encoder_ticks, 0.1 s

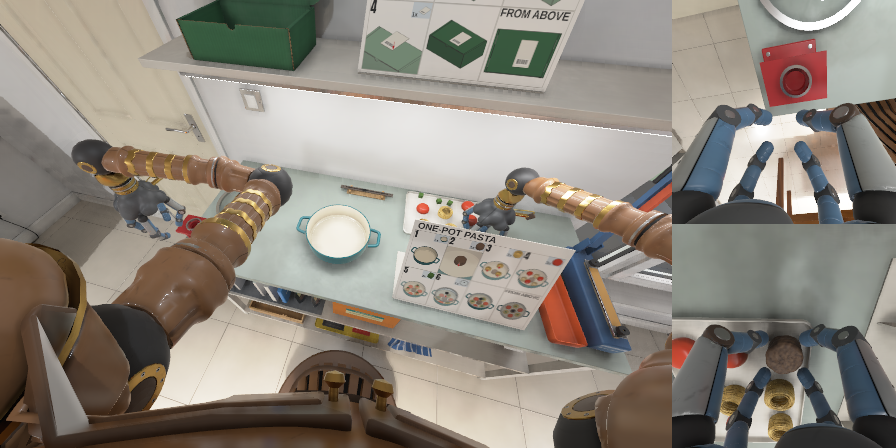R joints 59 81 -110 84 82 -69 -103, 701 -458 38, 0 0 -100, -66 76 0, 67, tips 0 -43 179, 43 0 179, 0 43 179, -43 0 179. L joints -6 67 86 108 -69 -101 21, 475 647 171, 0 0 -100, 50 -87 0, 54, tips 0 37 179, 36 0 179, 0 -36 179, -36 0 179. Torso joints 444. Base. Camera 110 10 818, 58 9 -81, 15 -99 0
2724,2967,795,3005,2983,1262,875,67,0,-43,179,43,0,179,0,43,179,-43,0,179,1980,2816,3022,3276,1258,902,2286,54,0,37,179,36,0,179,0,-36,179,-36,0,179,444,0,0,2048

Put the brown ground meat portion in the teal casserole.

2724,2967,795,3005,2983,1262,875,56,0,-37,179,38,0,179,0,38,179,-38,0,179,1980,2816,3022,3276,1258,902,2286,54,0,37,178,37,0,178,0,-37,178,-37,0,178,444,0,0,2048
